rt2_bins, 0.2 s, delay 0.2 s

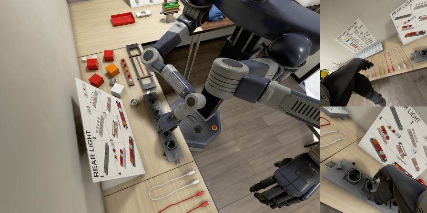R 471 90 40, 0 0 -100, 96 -29 0, 22, tips 15 22 124, 15 72 125, 6 45 63, -10 43 56, -22 42 50. L 401 439 298, 0 0 -100, -100 0 0, 96, tips 15 12 123, 21 -106 124, 4 -106 125, -13 -107 122, -28 -104 102. Base. Camera 693 272 792, -33 -36 -87, -79 61 4

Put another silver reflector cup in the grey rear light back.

0 128 128 123 128 128 128 237 127 125 129 128 130 129 128 128 128 128 128 128 128 128 128 128 128 128 128 128 128 0 128 128 128 128 128 128 128 128 128 128 128 128 128 128 128 128 128 128
